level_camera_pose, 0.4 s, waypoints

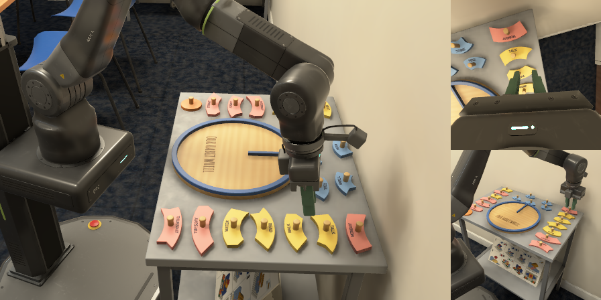R 164 579 642, 19 98 -4, -19 0 -98, 25. Camera 681, 1 59 81, 100 -2 0
R541645410519598496481500402025

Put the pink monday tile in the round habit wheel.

R568656417519598496485499401025
